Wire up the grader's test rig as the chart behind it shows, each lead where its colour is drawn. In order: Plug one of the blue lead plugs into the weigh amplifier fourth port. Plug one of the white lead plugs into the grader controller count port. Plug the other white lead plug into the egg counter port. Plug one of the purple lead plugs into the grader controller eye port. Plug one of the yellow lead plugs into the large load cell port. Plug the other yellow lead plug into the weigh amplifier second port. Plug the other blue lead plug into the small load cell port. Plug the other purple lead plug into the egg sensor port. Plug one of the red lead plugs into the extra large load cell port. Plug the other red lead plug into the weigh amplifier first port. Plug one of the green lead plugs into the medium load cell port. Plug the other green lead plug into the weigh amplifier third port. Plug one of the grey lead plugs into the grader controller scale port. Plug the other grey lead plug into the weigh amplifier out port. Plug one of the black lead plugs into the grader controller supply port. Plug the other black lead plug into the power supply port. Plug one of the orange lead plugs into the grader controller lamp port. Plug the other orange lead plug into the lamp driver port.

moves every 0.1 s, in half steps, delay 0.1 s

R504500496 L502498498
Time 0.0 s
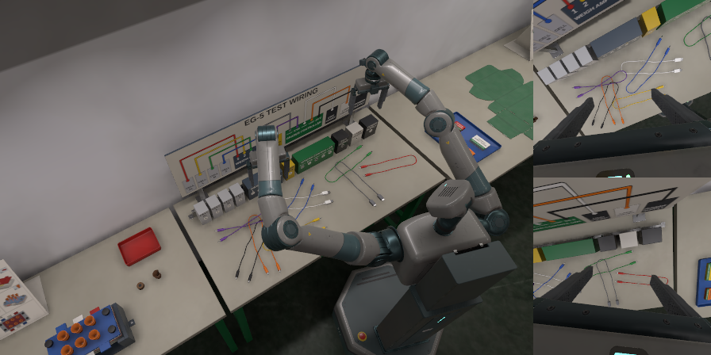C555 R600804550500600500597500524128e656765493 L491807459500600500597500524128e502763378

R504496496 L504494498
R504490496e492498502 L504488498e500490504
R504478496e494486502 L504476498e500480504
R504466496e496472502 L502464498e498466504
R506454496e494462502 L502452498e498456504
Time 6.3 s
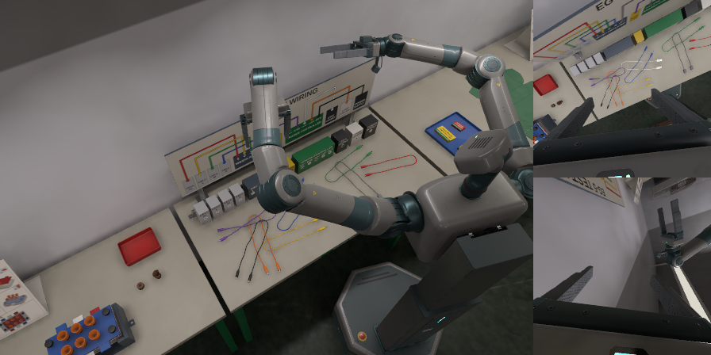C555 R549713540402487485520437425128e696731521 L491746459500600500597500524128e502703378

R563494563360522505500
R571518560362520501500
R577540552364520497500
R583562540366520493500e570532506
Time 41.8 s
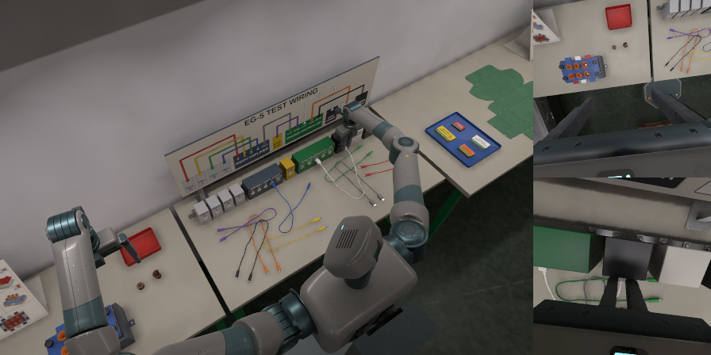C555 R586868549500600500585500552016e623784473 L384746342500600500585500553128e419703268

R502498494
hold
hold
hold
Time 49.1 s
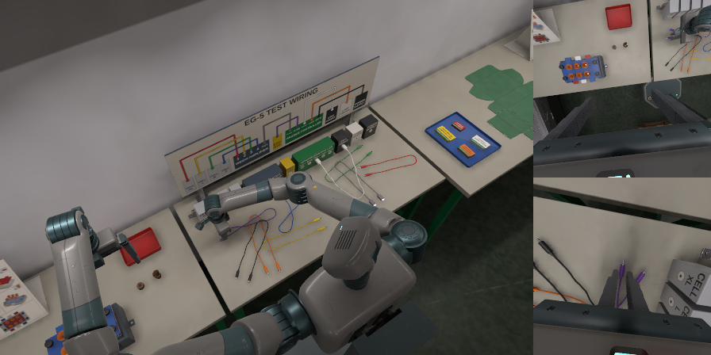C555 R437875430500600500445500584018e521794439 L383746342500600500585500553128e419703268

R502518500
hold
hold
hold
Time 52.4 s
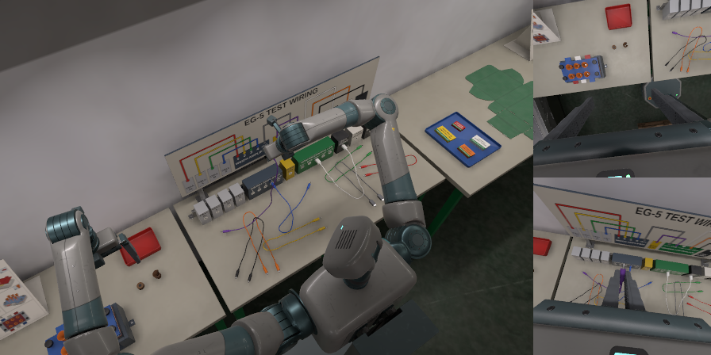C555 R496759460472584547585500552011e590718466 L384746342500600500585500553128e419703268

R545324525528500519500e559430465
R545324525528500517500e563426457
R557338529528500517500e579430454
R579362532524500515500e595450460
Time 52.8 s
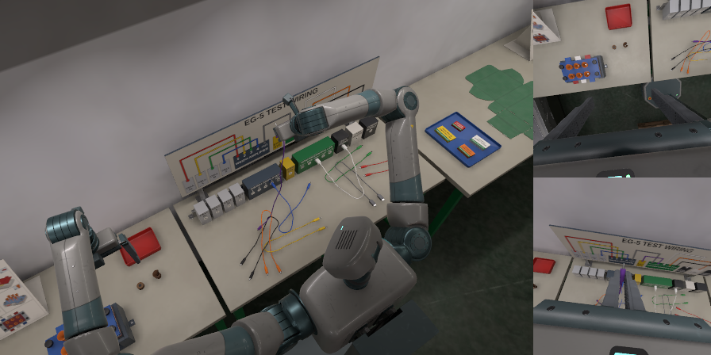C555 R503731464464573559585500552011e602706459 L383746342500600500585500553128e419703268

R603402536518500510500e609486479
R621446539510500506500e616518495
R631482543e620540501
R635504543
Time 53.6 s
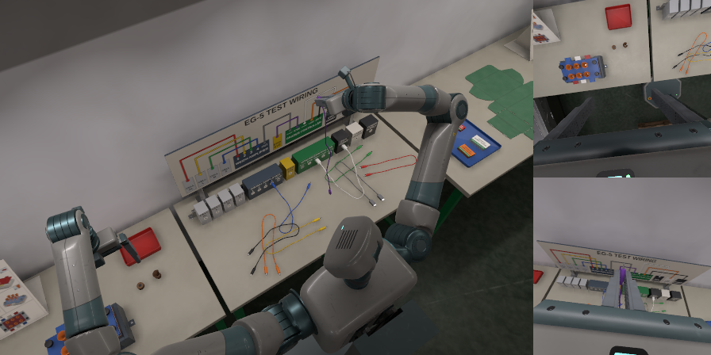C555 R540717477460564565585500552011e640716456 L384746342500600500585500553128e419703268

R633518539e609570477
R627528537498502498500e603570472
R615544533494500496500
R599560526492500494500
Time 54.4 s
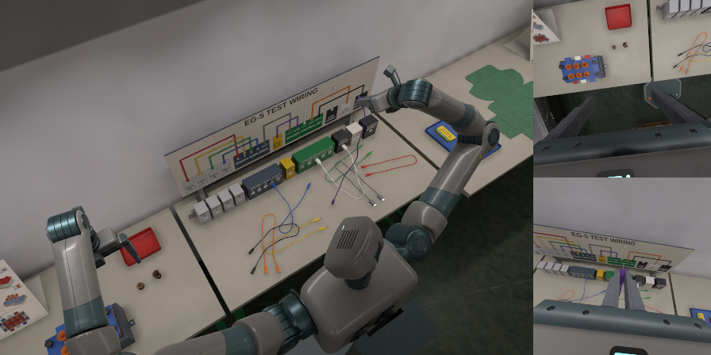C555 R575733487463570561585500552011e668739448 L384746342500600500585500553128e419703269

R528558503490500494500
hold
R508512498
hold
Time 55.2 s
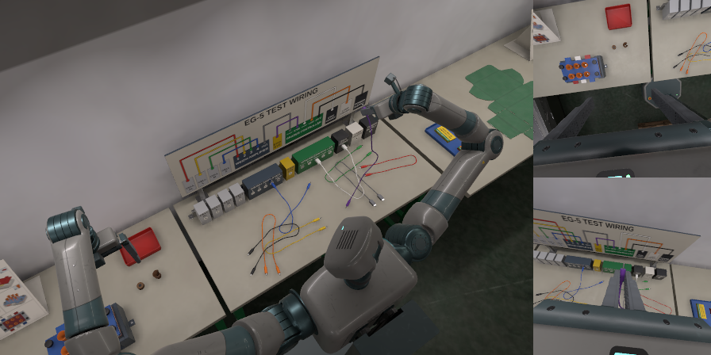C555 R579743488465574557585500552011e670743447 L384746342500600500585500553128e419703269

R500500496
hold
hold
hold
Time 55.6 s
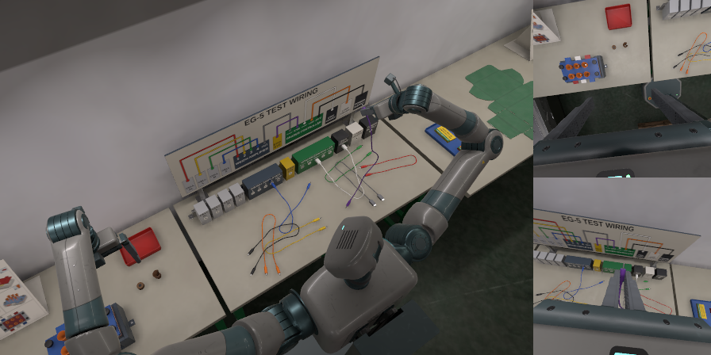C555 R579743488465574557585500552011e670743447 L384746342500600500585500553128e419703269

R522500509
R545502523498500500500
R579504542
R605510554496500498500
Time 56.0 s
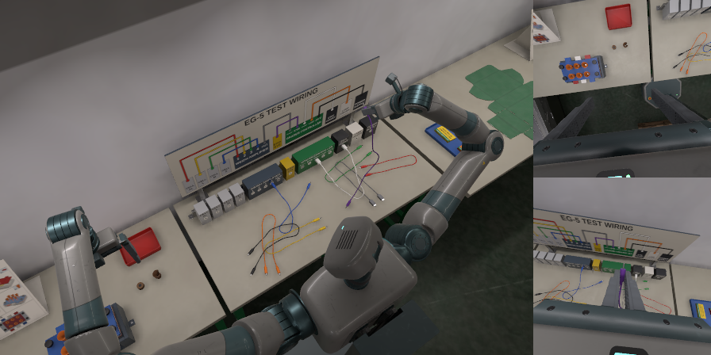C555 R583743490465575557585500552011e673746445 L384746342500600500585500553128e419703268

R617530565494500496500
R608556569490500492500
R565596558482502488500
R513624540478502483500
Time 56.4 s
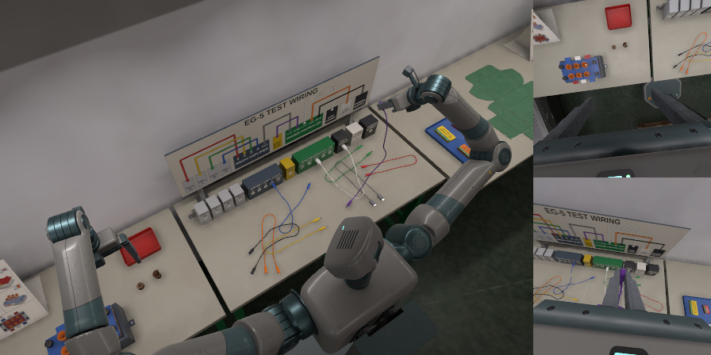C555 R600749501467578553585500553011e680754439 L384746342500600500585500553128e419703269

R462640519474502483500e484506520
R432644504474500483500e469496533
R418644494474500483500e459492543
R416644490474500483500
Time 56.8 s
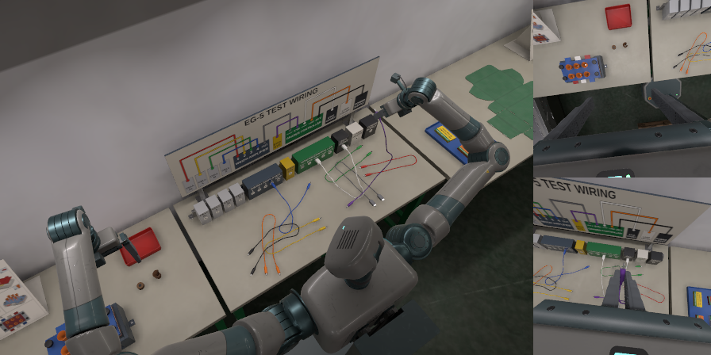C555 R595772505475588541586500552011e676754443 L384746343500600500585500553128e419703269

R418646490474500485500
R420646490474500485500
R420646490476500485500
R422646490476500485500e421512562
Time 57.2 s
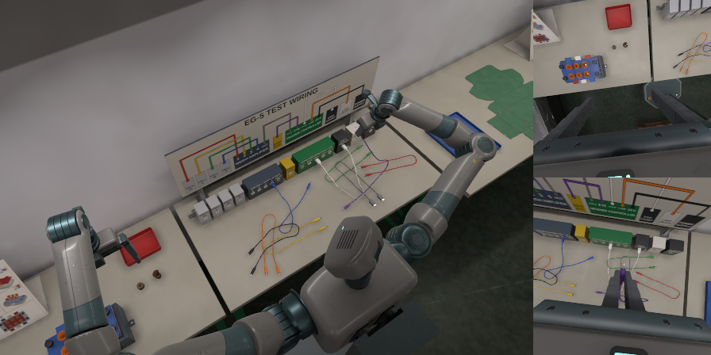C555 R581796504484595528586500552011e666755453 L384746342500600500585500553128e419703268

R424646490476500485500e413512562
R424644492476500487500
R426644492476500487500
R426644494478500487500
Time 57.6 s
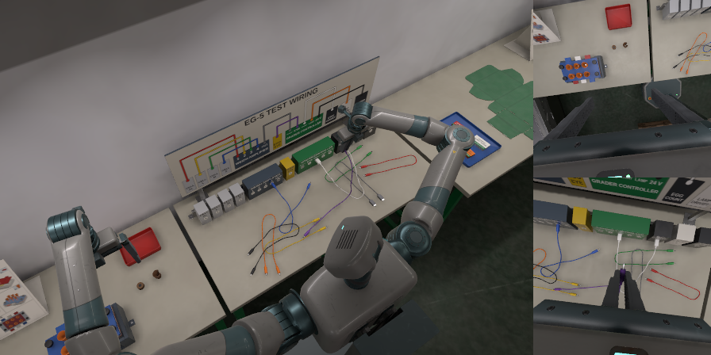C555 R568821503492599514586500552011e651758463 L384746342500600500585500553128e419703268

R428642502480498488500
R430636512482498490500
R433626528488500492500e391546539
R437616543
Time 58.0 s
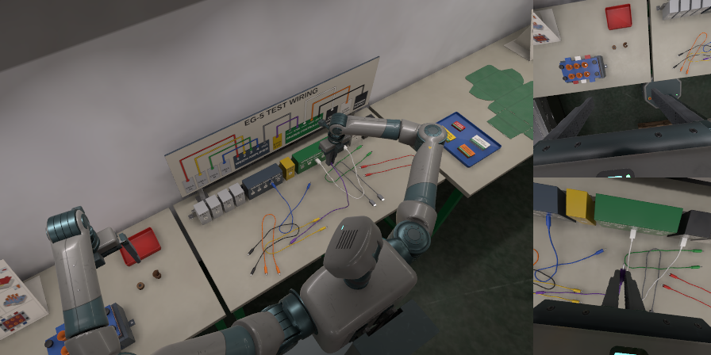C555 R556844504499600502585500552011e633766472 L384746342500600500585500553128e419703268

R447602553
R455592555
R467576547
R477560537
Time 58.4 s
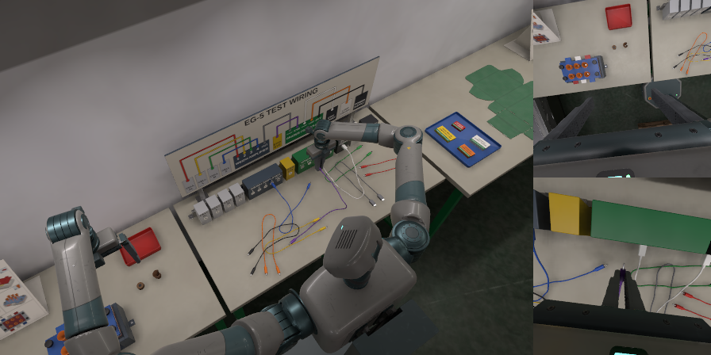C555 R547862512501600499586500552011e619774475 L384746342500600500585500553128e419703268

R487536524
R496516512
hold
hold
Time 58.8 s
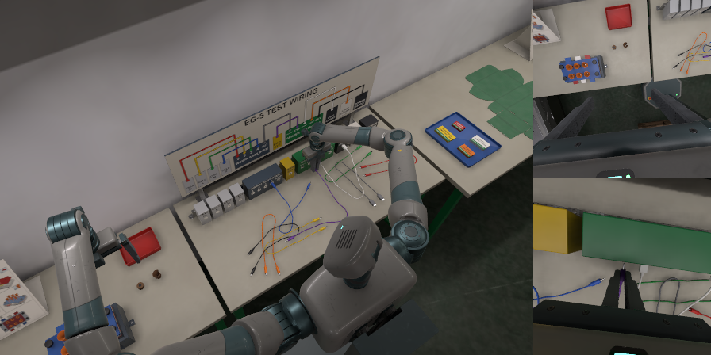C555 R544868516500600500585499552011e616777475 L384746342500600500585500553128e419703268

hold
hold
R498498506
R496498512
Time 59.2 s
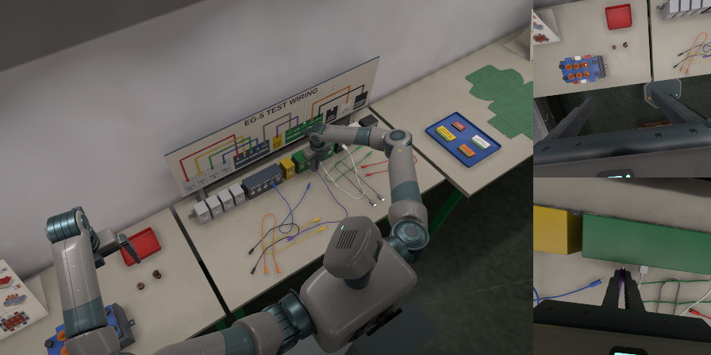C555 R544868517500600501585499552011e616777476 L384746342500600500585500553128e419703268

R492498514
R492498514
R494498514
R494498514
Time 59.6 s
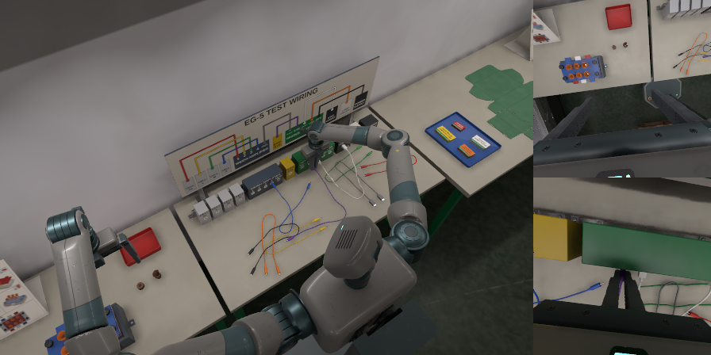C555 R543868519500600500586499552011e613777476 L384746342500600500585500553128e419703268

R494498514
R492498514
R492498516
R492498516
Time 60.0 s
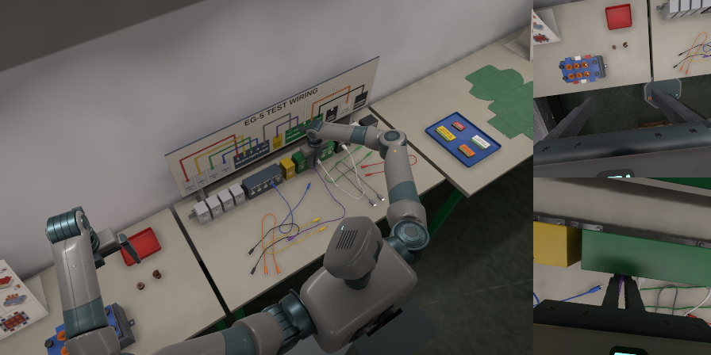C555 R542868521501600500585499552011e610778476 L384746342500600500585500553128e419703268

R490498518
R489498522
hold
hold
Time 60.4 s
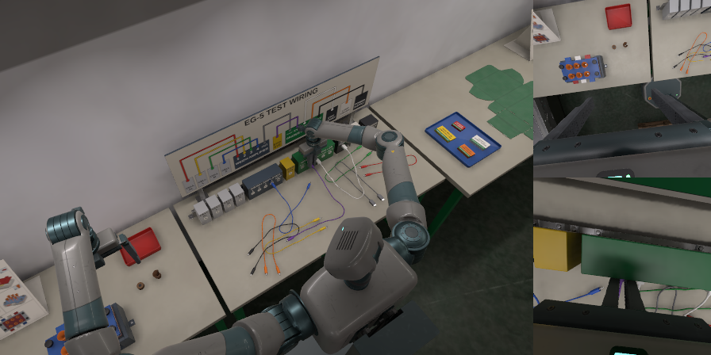C555 R541868522501600499585499552011e608778476 L384746342500600500585500553128e419703269

R494498514
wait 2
R498498506
R502498498e512490500
R504498496
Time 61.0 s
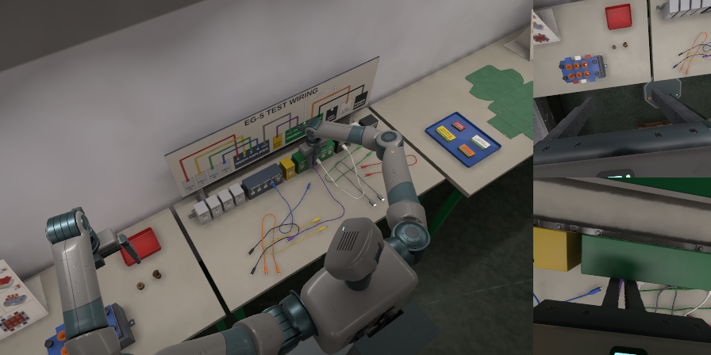C555 R541868522501600499585499552011e608778476 L384746342500600500585500553128e419703269

hold
hold
hold
hold
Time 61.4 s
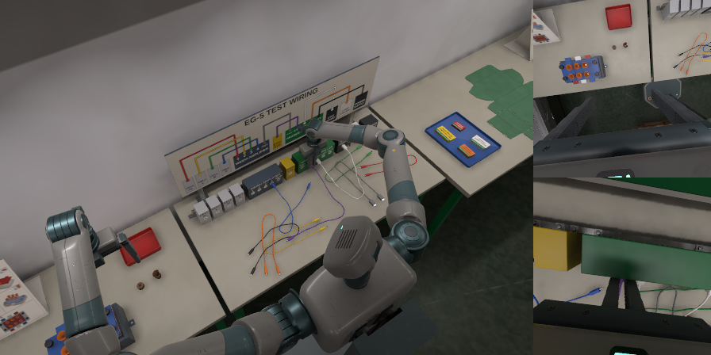C555 R541868522500600501585499552011e610777476 L384746342500600500585500553128e419703268

hold
hold
R502496498498500500511
hold
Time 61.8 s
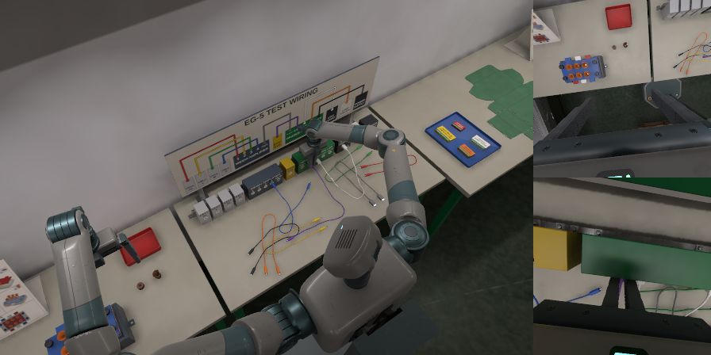C555 R541868522500600500585499552022e610777476 L384746342500600500585500553128e419703268

hold
hold
hold
hold
R506476492
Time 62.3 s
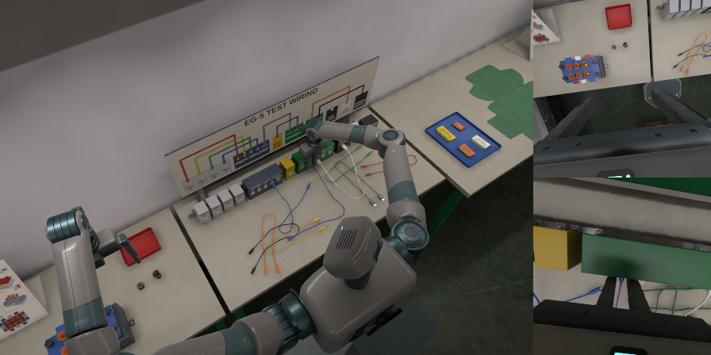C555 R541868522500600500586500552022e610777476 L384746342500600500585500553128e419703268

R513456478
R523446447502498500500
R530454413500498500503
R513468384500496500500
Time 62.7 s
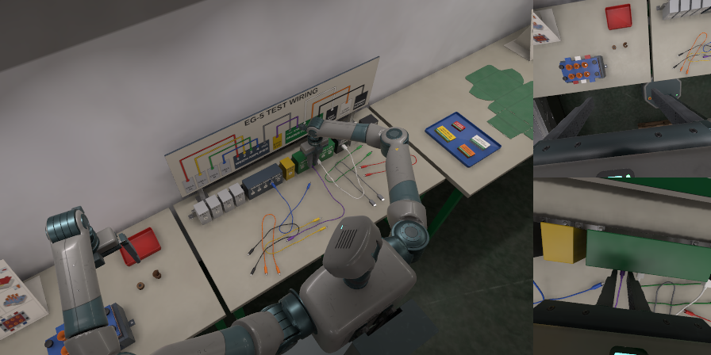C555 R543862517501600500585499552022e617773476 L384746342500600500585500553128e419703268

R491482370500494500500e532486495
R467492361498494500503e502490500
R457498361498494500505
R449498361498494500500
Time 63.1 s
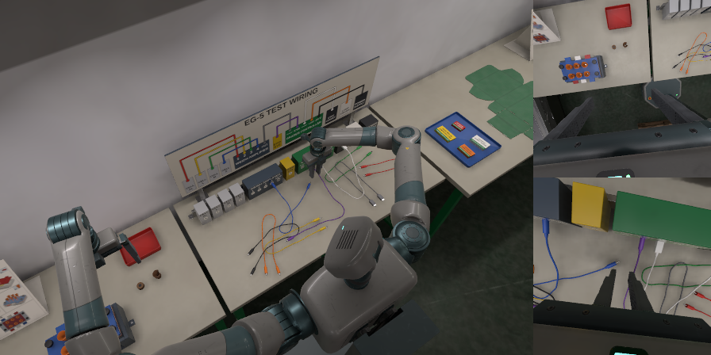C555 R541859496500600501584499555030e621771475 L384746342500600500585500553128e419703268

R449498363498492500503
R451498361498492500500
R451498363498492500503e444504509
R451500363498492502500e434508506
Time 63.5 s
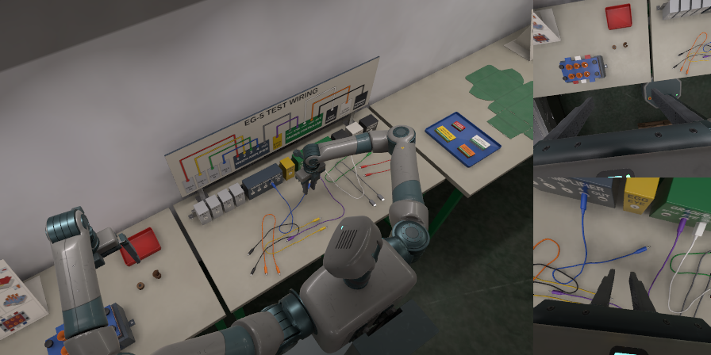C555 R533859474501600501581499558036e614772476 L384746342500600500585500553128e419703268

R451502365498492502503e426508506
R453512371498492500500
R459526383498492500500
R472540413
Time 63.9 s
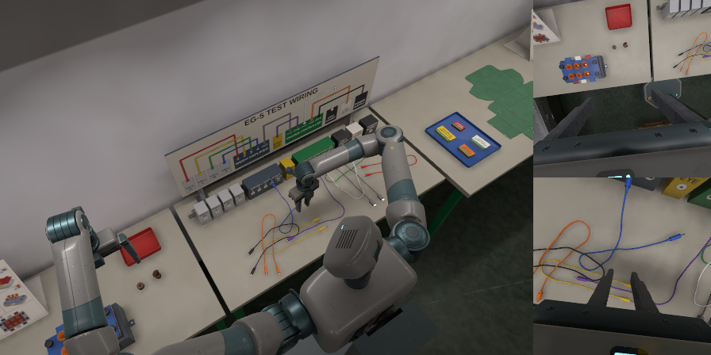C555 R524860452500600501579499562039e601774477 L384746342500600500585500553128e419703268

R485546446498496500500
R495536474
R500520490500498502500
hold
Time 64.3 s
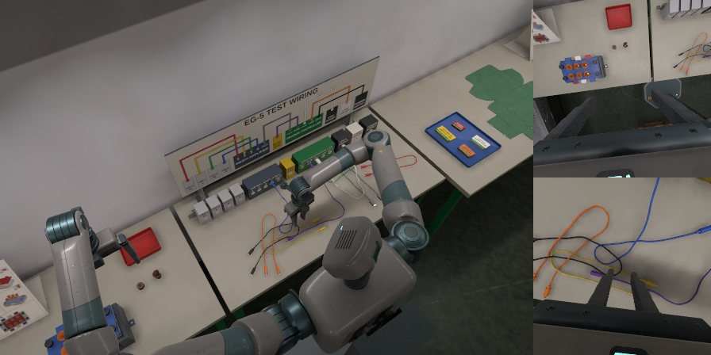C555 R521867443501600500577499563039e596779477 L383746342500600500585500553128e419703268

hold
hold
R496516504500496500480
R492534510500492500473
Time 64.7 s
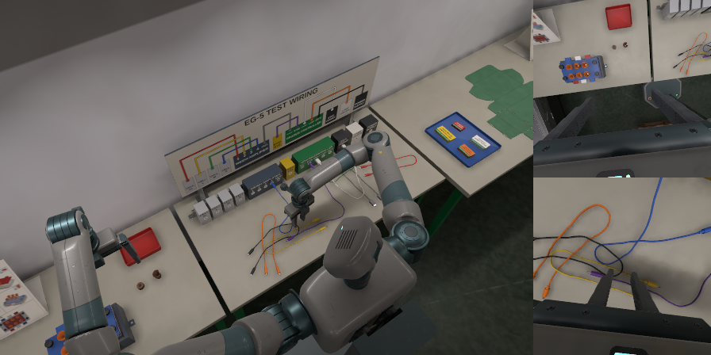C555 R521867443500600500577500564038e596779476 L384746342500600500585500553128e419703268

R492546510500492500500
R494546508500494500500
R498540504500496500500
R500532502
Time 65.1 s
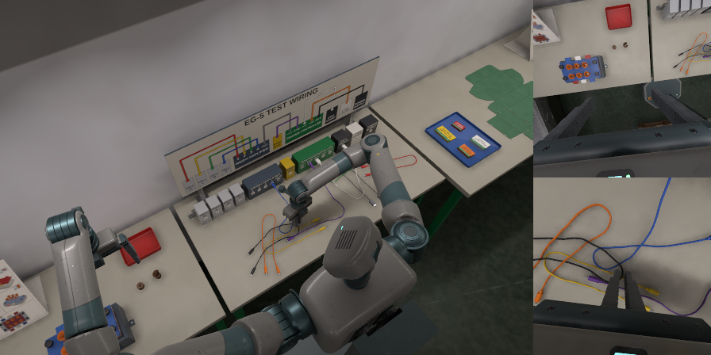C555 R519874445500600500574500567012e595784476 L383746342500600500585500553128e419703268

R502520502
hold
hold
hold
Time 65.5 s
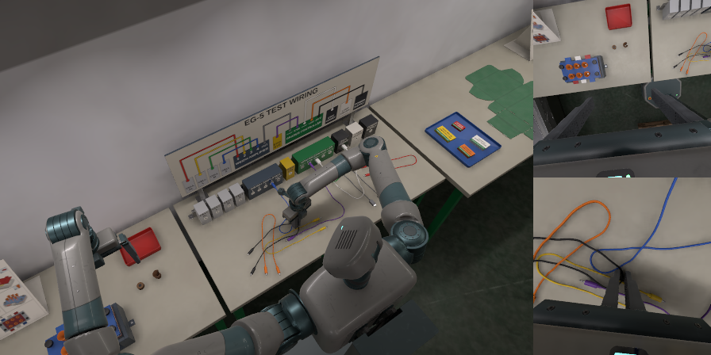C555 R519878445500600500574500567012e594786475 L384746342500600500585500553128e419703268

hold
R502500498500500500488
Re492496500
hold
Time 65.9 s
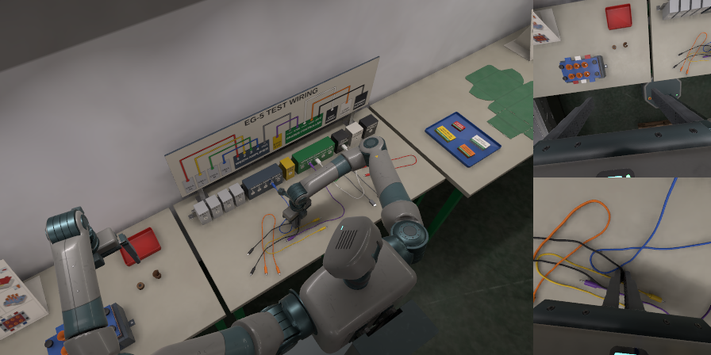C555 R519878445500600500574500567003e594786475 L384746342500600500585500553128e419703268

hold
R504496498
R502478498
R500452498
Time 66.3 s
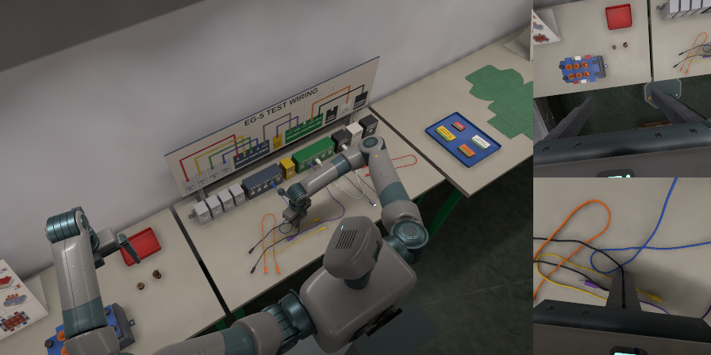C555 R519878445500600500574500567003e594785476 L383746342500600500585500553128e419703268

R490424492
R478402485
R463390473e454438503
R449384465e438428501
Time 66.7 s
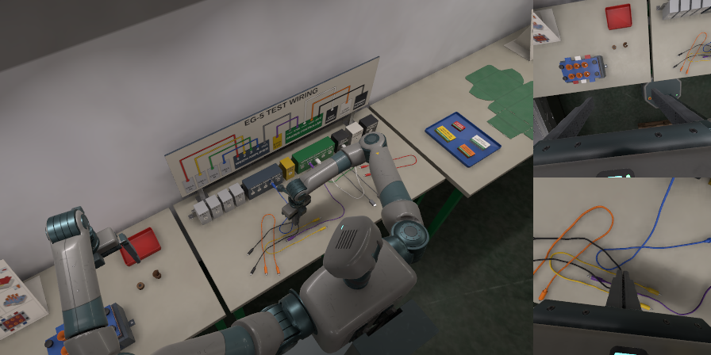C555 R517866443500600500574500567003e592777477 L384746342500600500585500553128e419703268

R441380461
R437378459
R439376461
R443374463
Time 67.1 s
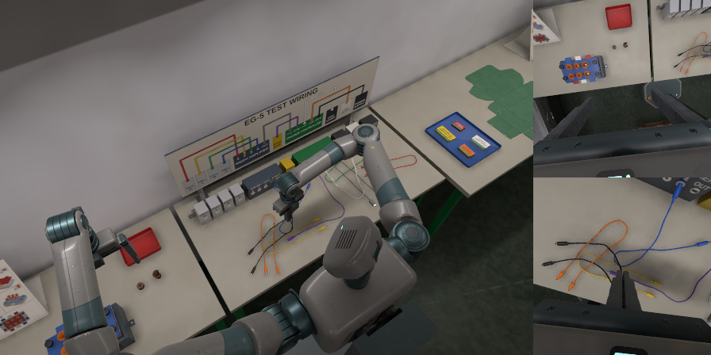C555 R507846437500600500574500567003e580765476 L383746342500600500585500553128e419703268

R447370465
R451368469
R457368471e453416477
R461368475
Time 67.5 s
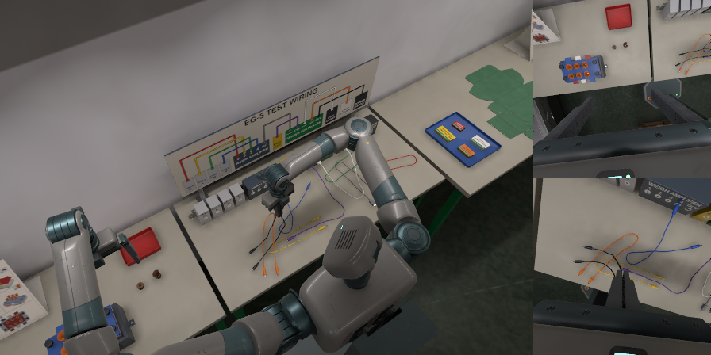C555 R497825432500600500574500567003e571752473 L384746342500600500585500553128e419703268

R467368477
R472370479
R480374484
R484378488
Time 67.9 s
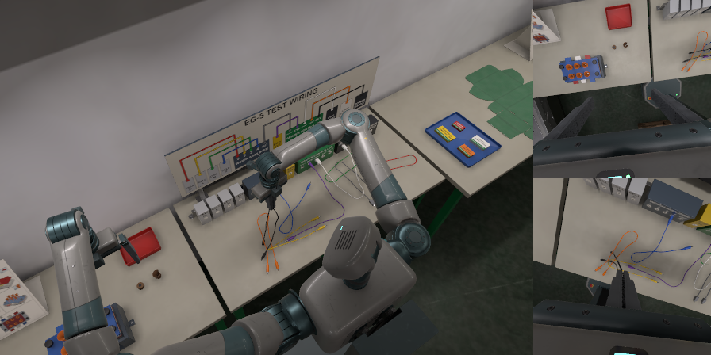C555 R491804428500600500574500567003e566739468 L383746342500600500585500553128e419703268

R488380492
R492386494
R496402494e493442476
R498422496
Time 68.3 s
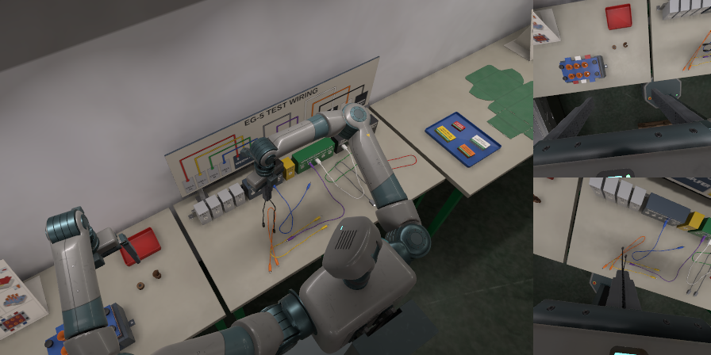C555 R489784427500600500574500567003e564728464 L384746342500600500585500553128e419703268

R500450496
R502474498
hold
hold
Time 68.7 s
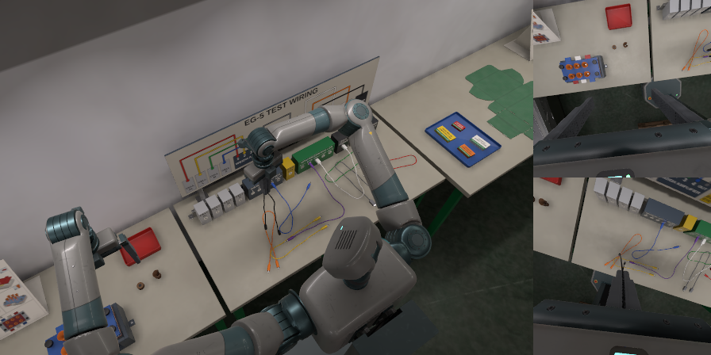C555 R488776427500600500574500567003e564724463 L384746342500600500585500553128e419703268

hold
hold
hold
hold
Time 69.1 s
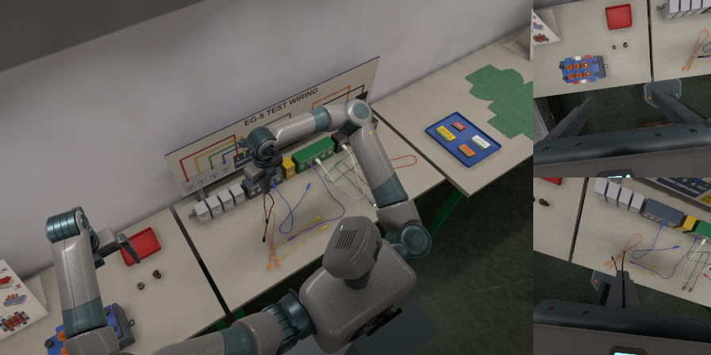C555 R488776427500600500574500567003e564724463 L383746342500600500585500553128e419703268

R506498500
hold
hold
hold
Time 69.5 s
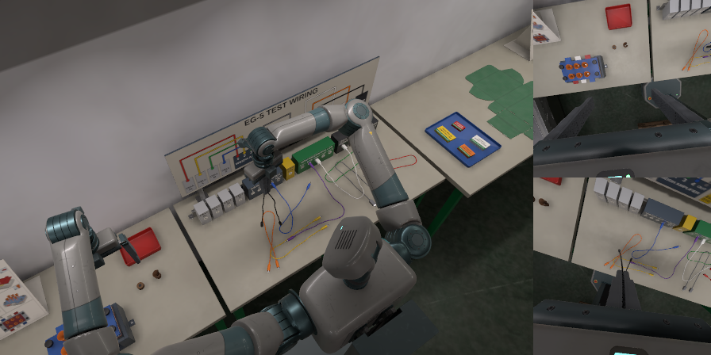C555 R489776427500600500574500567002e564724463 L383746342500600500585500553128e419703268

hold
hold
hold
hold
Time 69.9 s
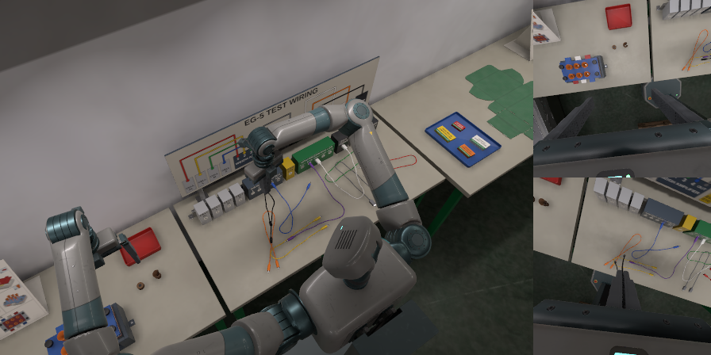C555 R489776427500600500574500567002e564724463 L383746342500600500585500553128e419703268

hold
hold
hold
hold
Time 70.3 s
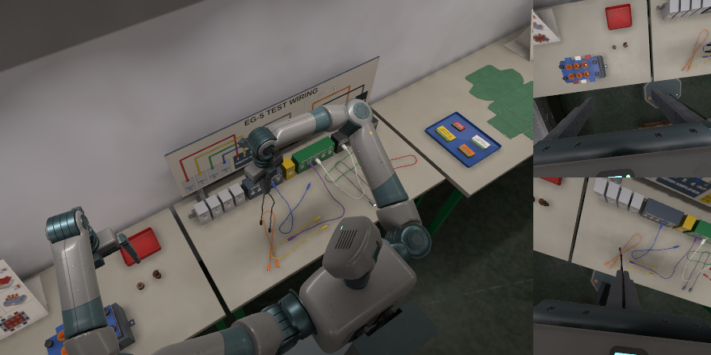C555 R489776427500600500574500567002e564724463 L383746342500600500585500553128e419703268

hold
hold
hold
hold
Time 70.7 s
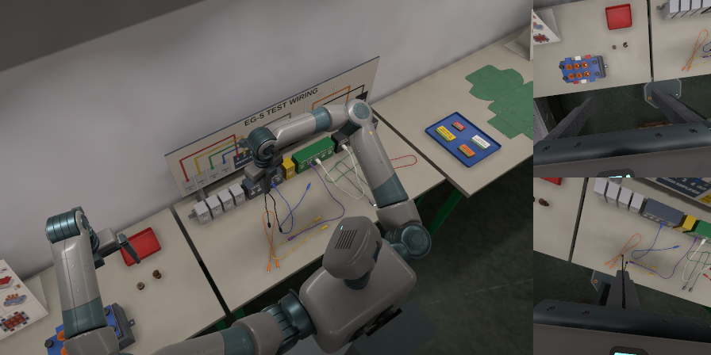C555 R489776427500600500574500567002e564724463 L383746342500600500585500553128e419703268

hold
hold
hold
hold
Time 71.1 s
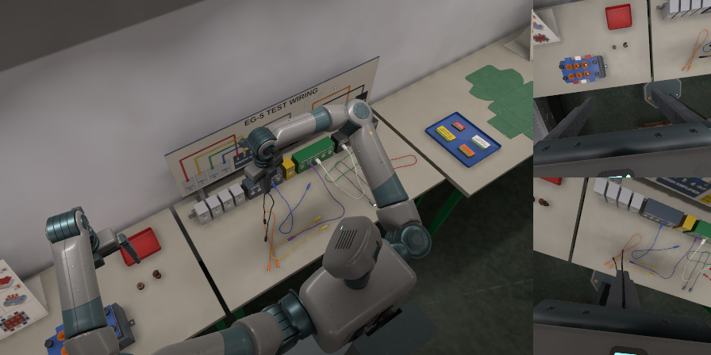C555 R489776427500600500574500567002e564724463 L383746342500600500585500553128e419703268

hold
hold
hold
hold
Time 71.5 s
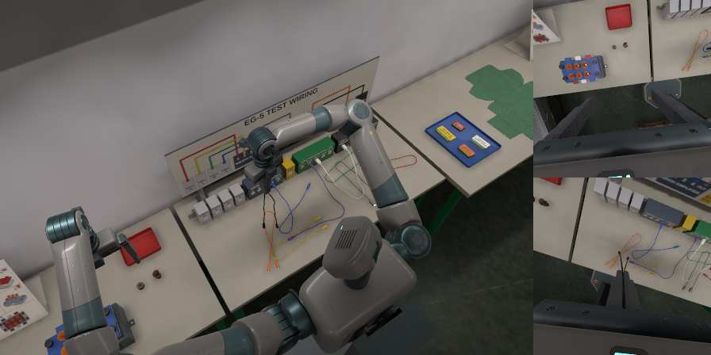C555 R489776427500600500574500567002e564724463 L383746342500600500585500553128e419703268

hold
hold
hold
hold
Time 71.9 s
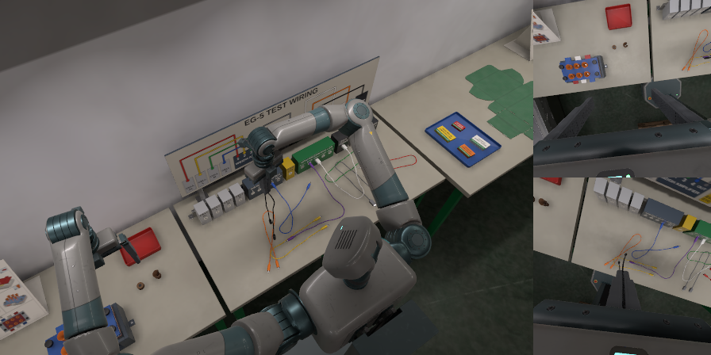C555 R489776427500600500574500567002e564724463 L383746342500600500585500553128e419703268

hold
hold
hold
hold
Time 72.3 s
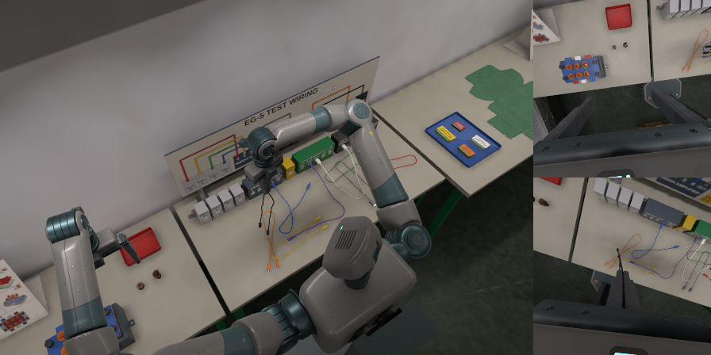C555 R489776427500600500574500567002e564724463 L383746342500600500585500553128e419703268

hold
hold
hold
hold
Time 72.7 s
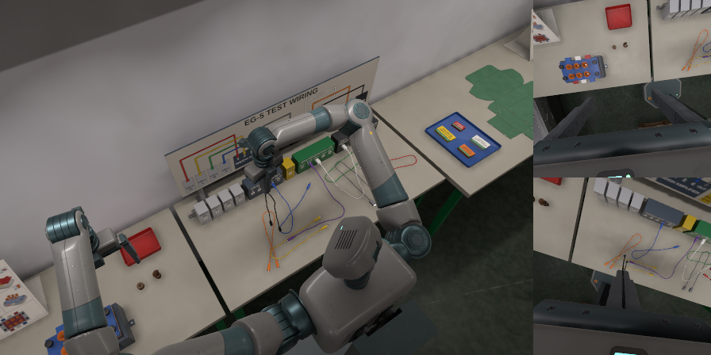C555 R489776427500600500574500567002e564724463 L383746342500600500585500553128e419703268

hold
hold
hold
hold
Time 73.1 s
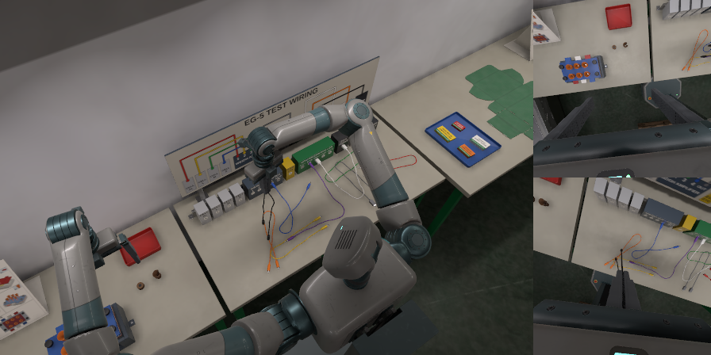C555 R489776427500600500574500567002e564724463 L383746342500600500585500553128e419703268

hold
hold
hold
hold
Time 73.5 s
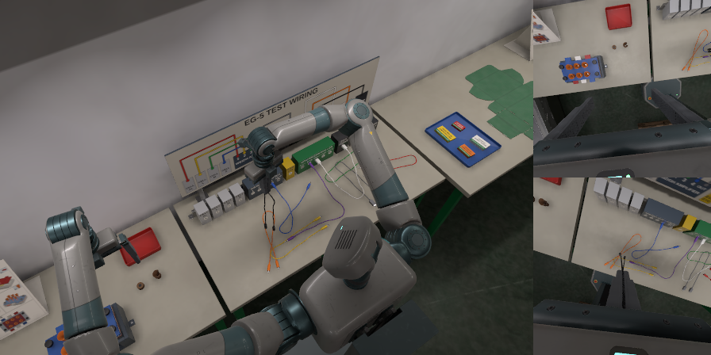C555 R489776427500600500574500567002e564724463 L383746342500600500585500553128e419703268

hold
hold
hold
hold
